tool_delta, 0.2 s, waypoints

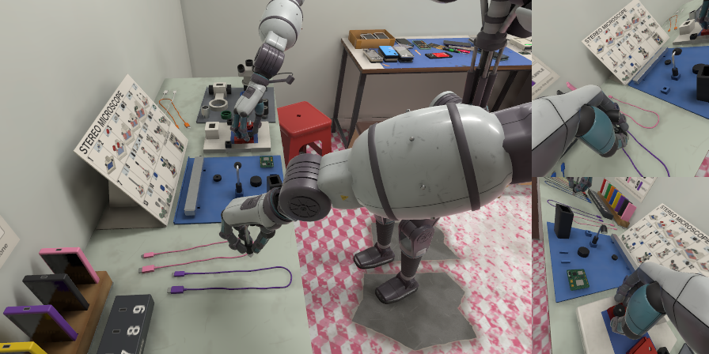R -61 619 965, -1 100 1, -71 0 -70, 31, tips 21 32 153, 34 84 155, 9 84 154. L -38 565 434, 0 100 0, 94 0 -34, 5, tips 21 -44 152, 34 -67 154, 9 -71 154. Base. Camera 1478, 0 65 76, 100 1 0

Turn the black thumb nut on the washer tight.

R500500500500501474501t500500500i500500500m500500500 L500500500500500500495t502477491i497512495m499512494 B500500500
